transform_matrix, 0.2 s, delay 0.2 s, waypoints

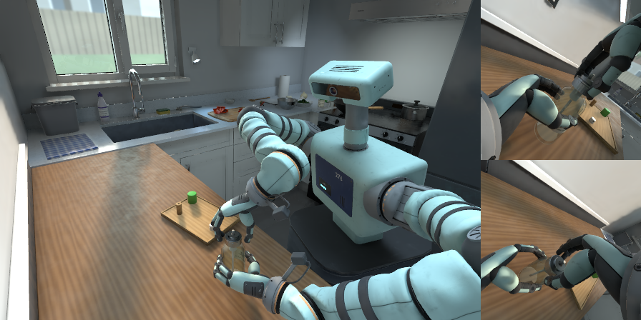R 471 143 135, 0 0 -100, 90 -44 0, 46, tips 13 10 104, 20 69 105, 5 68 105. L 472 150 78, 0 -99 -17, -100 0 0, 48, tips 13 -9 104, 18 -69 105, 3 -70 105. Base. Camera 585 565 525, -26 -87 -42, -96 28 2
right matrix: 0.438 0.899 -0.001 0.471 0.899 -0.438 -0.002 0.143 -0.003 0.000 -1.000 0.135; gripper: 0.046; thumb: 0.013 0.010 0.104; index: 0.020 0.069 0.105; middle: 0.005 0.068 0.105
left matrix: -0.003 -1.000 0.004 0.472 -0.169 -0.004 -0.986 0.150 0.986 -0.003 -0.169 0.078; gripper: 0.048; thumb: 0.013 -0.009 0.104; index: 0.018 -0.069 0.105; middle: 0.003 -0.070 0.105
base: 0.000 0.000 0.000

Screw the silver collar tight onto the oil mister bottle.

right matrix: -0.280 0.960 -0.009 0.472 0.960 0.280 -0.007 0.143 -0.004 -0.010 -1.000 0.134; gripper: 0.047; thumb: 0.012 0.009 0.104; index: 0.020 0.068 0.106; middle: 0.005 0.069 0.105
left matrix: 0.000 -1.000 0.004 0.472 -0.174 -0.004 -0.985 0.150 0.985 0.000 -0.174 0.077; gripper: 0.033; thumb: 0.013 -0.044 0.095; index: 0.017 -0.046 0.100; middle: 0.003 -0.056 0.102
base: 0.001 0.000 0.000
